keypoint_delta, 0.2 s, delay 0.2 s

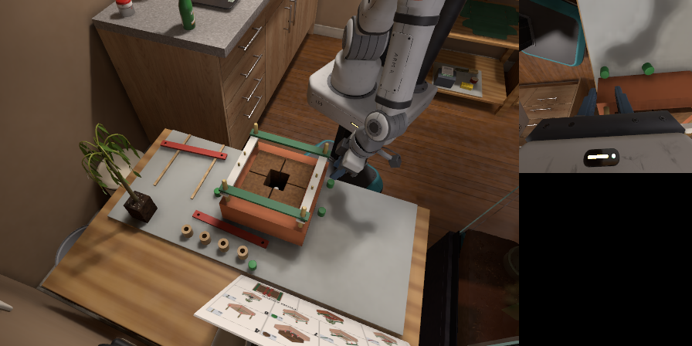R 210 698 498, -29 95 12, -37 1 -93, 34. Camera 797, -1 82 57, 100 1 0

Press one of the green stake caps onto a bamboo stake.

R500518501500501498501501498
